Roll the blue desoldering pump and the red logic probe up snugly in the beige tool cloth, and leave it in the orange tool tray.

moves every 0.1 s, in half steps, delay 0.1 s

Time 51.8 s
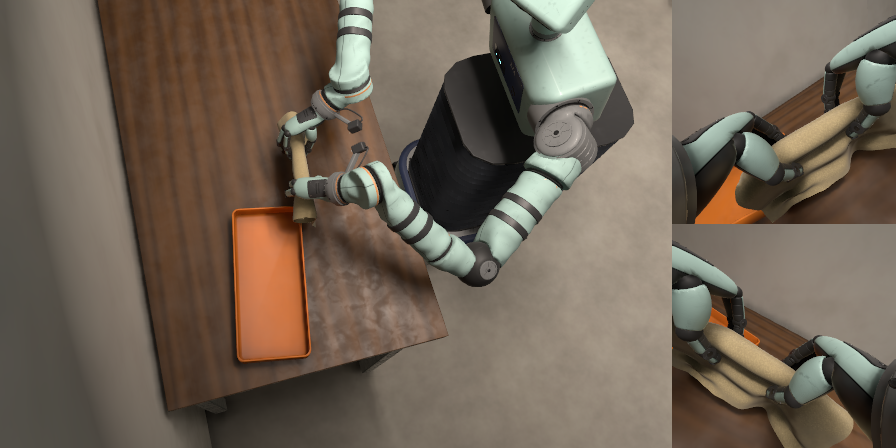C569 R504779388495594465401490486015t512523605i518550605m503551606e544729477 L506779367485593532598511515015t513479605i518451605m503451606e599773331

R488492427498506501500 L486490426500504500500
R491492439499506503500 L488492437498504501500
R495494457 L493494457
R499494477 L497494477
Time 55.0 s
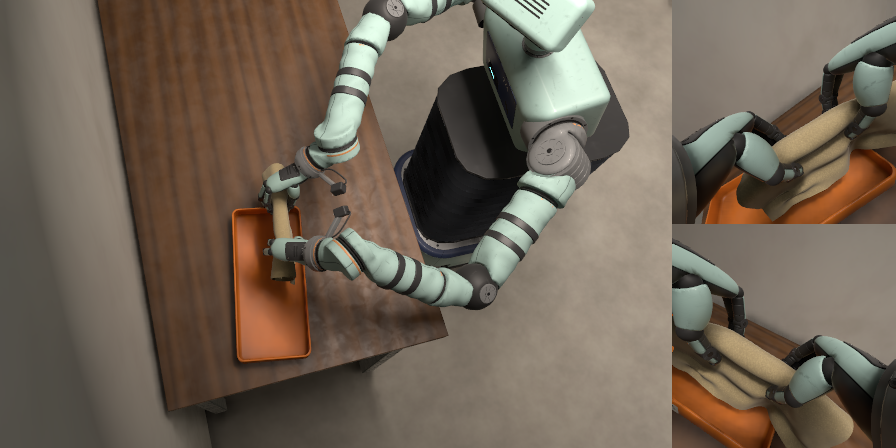C569 R496778359493594465401489491015t512523605i518550605m503551606e547735448 L498778339486594533599511510015t513479605i518451605m503451606e594770319

B504504500
B503504500
B502503500
hold
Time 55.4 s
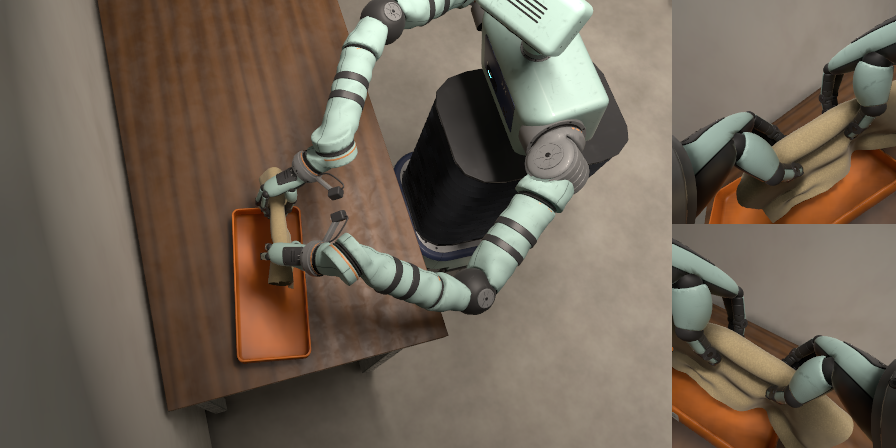C569 R495778357493594465401489491015t512523605i518550605m503551605e546735446 L497778337486594533599511510015t513479605i518451605m503451606e593770318

hold
B501501500
B502502500
B503503500
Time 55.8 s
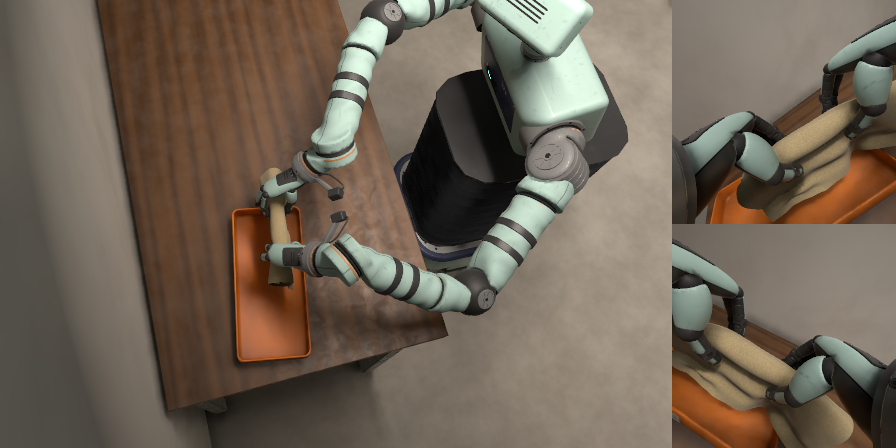C569 R494778357493593465401489491015t512523605i518550605m503551605e546735446 L497777337486594533599511510015t513479605i518451605m503451606e592770317

B504505500
B505506500
B505506500
B506507500
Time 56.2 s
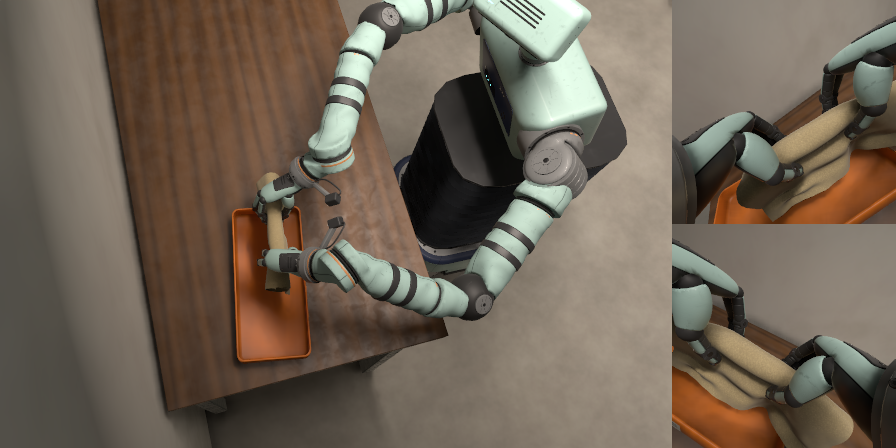C569 R493778354493594465401489491015t512523605i518550605m503551605e545735443 L495778334486593533599511510015t513479605i518451605m503451606e591770314

B506507500
B506507500
B507508501
B507508501
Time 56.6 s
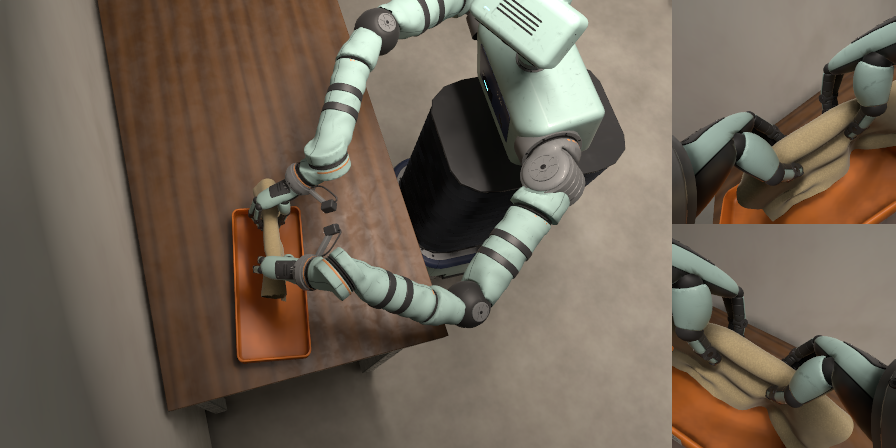C569 R491778350493593465401489490015t512523605i518550605m503551605e543735439 L493778330486594533599511510015t513479605i518451605m503451606e589770310

B506507500
B506507500
B505507500
B504506500
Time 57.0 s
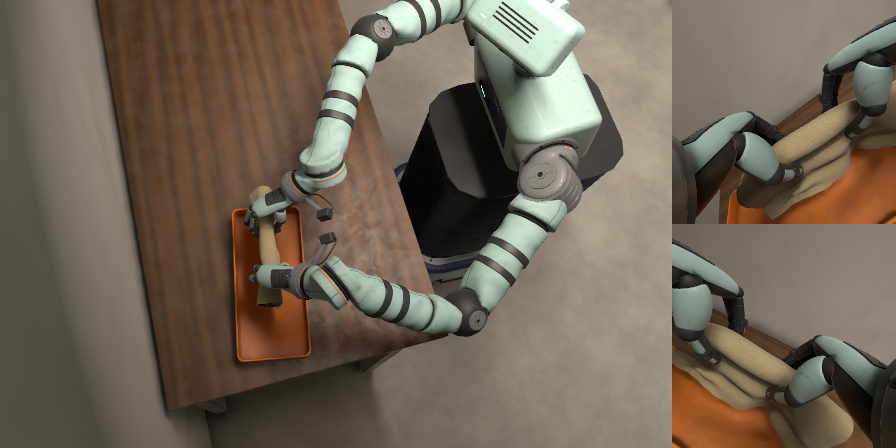C569 R489778346493594465401489490015t512523605i518550605m503551605e541735435 L491778326486594533599511510015t513479605i518451605m503451606e588770307

B504504500
B503503500
B502503500
hold
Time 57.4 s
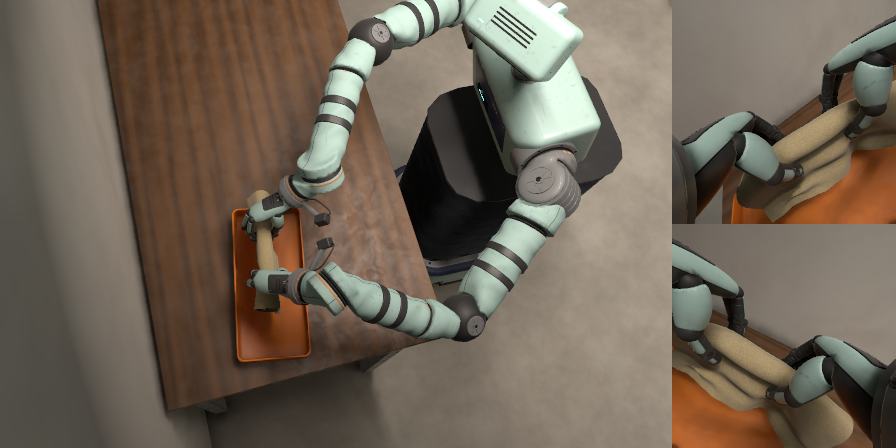C569 R488778344493594465401489490015t512523605i518550605m503551605e540735433 L490778324486594533599511510015t513479605i518451605m503451606e587770305

hold
B501501500
B503503500
B504504500
